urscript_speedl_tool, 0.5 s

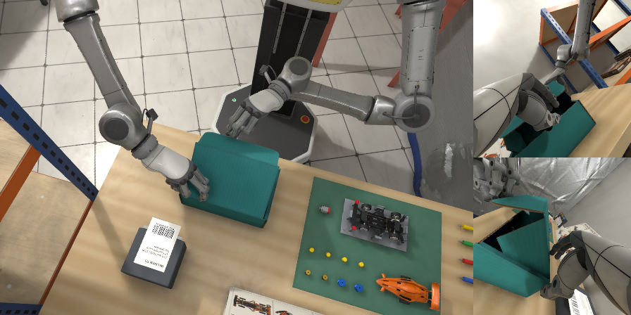R -70 804 286, 19 94 -28, 86 -30 -40, 70, tips 12 8 134, 25 94 135, 7 94 135, -11 43 72. L 48 786 442, -49 70 -52, 48 71 51, 13, tips 16 -36 135, 26 -65 135, 7 -65 135, -11 -44 71. Base. Camera 1747, 6 90 42, 100 -7 0

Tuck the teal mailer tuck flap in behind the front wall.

speedl(in_tool([0.000, 0.000, 0.000, 0.00, 0.00, 0.00]), a=5) # right
rq_move(87) # right
set_thumb([0.000, 0.000, 0.000]) # right
set_index([0.001, -0.002, 0.000]) # right
set_middle([0.000, 0.000, 0.000]) # right
set_ring([0.000, 0.000, 0.000]) # right
speedl(in_tool([-0.032, -0.007, 0.083, 0.12, 0.00, 0.00]), a=5) # left
rq_move(218) # left
set_thumb([0.000, 0.000, 0.000]) # left
set_index([0.000, 0.000, 0.000]) # left
set_middle([0.000, -0.002, 0.001]) # left
set_ring([0.000, 0.000, 0.000]) # left
set_base([0.000, 0.000, 0.000])
